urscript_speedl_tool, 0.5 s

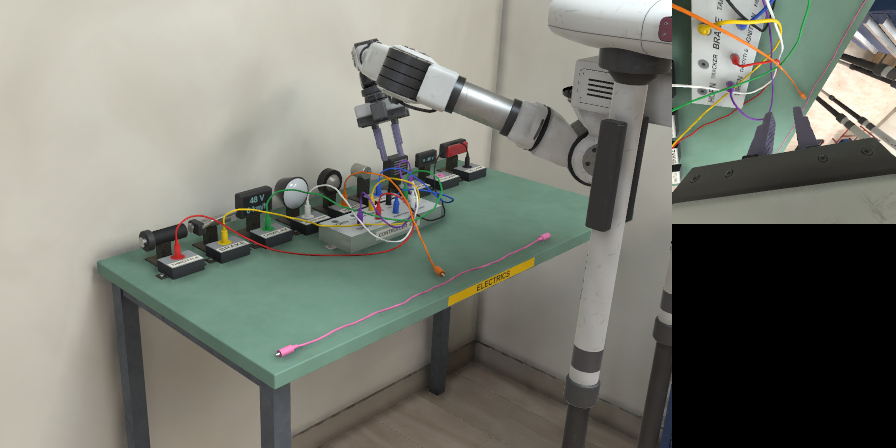R 130 516 1740, 24 91 -33, 94 -31 -16, 26. Base. Camera 732, 0 37 93, 100 -1 0

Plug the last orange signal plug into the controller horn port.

speedl(in_tool([-0.071, 0.067, 0.230, 0.13, -0.82, -0.67]), a=5)
rq_move(194)
set_base([0.000, 0.000, 0.000])
